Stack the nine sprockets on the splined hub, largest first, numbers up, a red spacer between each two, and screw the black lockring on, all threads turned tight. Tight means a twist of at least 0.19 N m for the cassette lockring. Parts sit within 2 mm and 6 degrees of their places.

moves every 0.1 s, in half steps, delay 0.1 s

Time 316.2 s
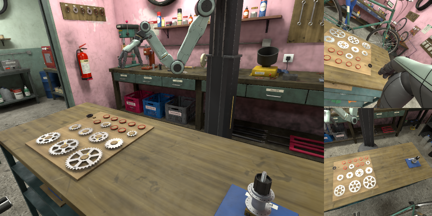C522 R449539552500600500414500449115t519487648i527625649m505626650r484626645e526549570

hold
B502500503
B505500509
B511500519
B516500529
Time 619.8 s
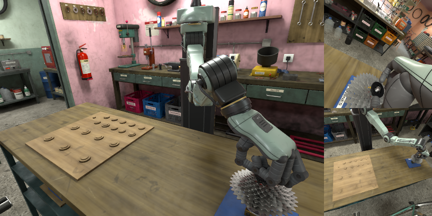C522 R556578328501600498569498428025t522526629i522587630m508553589r487548579e538552427

R503500501502458499500
R500498500502464499500
R499498498500470500500
R499498498500476500500
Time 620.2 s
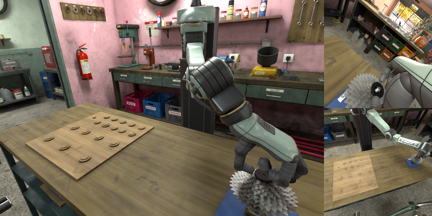C522 R556577328502600499589498455025t522526629i522587630m508553589r487548579e535537422

R500498500500486500500
hold
hold
hold
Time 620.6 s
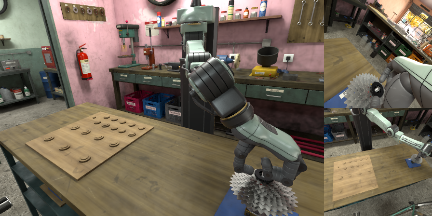C522 R556577328502600499594498466025t522526629i522587630m508553589r487548579e534526419

Rt500504499i500497500
Rt500505499i501495500
Rt500504500
Rt500503500i501495500
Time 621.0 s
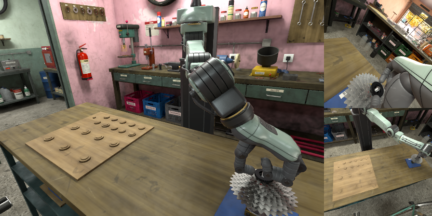C522 R556577328502600499594498466020t522529628i523584630m508553589r487548579e534526419

Rt500497500i500499500
Rt500500499i500497499m500500499r500500499
Rt500501499m500500497r500500497
Rt500503499i500496499m500500496r500500496
Rm500500496
Rt500503500i501495499m500500497r500501497
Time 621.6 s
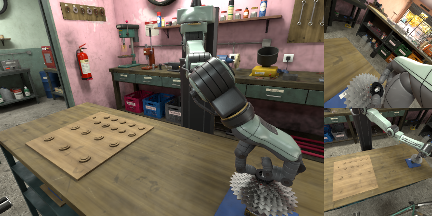C522 R556577328502600499594498466018t522530628i523582630m508553586r487548577e535526419

R500500500500504500500m500500497
R498502501500514500500t500504499r500501497
R498502501500526500500t501505498i501494498m500500497r500501497
R498502501500534500500
